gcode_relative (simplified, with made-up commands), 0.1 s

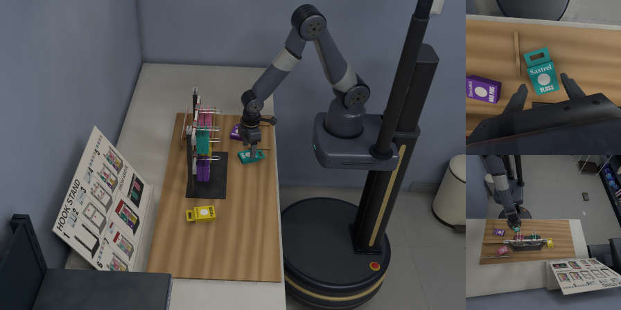R 435 113 55, 0 -1 -100, -35 94 -1, 70. Base. Camera 498 1584 1277, 0 -76 -65, -100 -3 3

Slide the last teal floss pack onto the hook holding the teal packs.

G91 G1 X-0.9 Y0.6 Z-6.4
